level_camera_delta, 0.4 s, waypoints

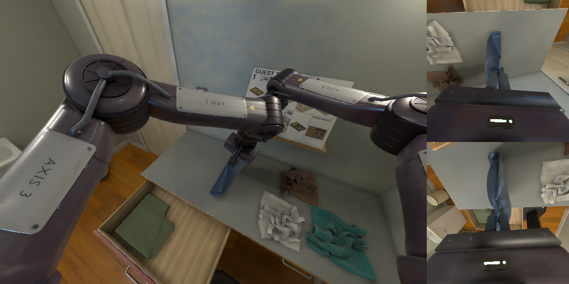R 163 442 483, -30 95 3, 78 27 -56, 7. L 83 443 369, -12 95 28, -78 -27 56, 4. Base. Head 0 43. Camera 1646, 0 69 73, 100 0 0

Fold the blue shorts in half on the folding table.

R490471491510520511501 L473470510510521510501 B500500500
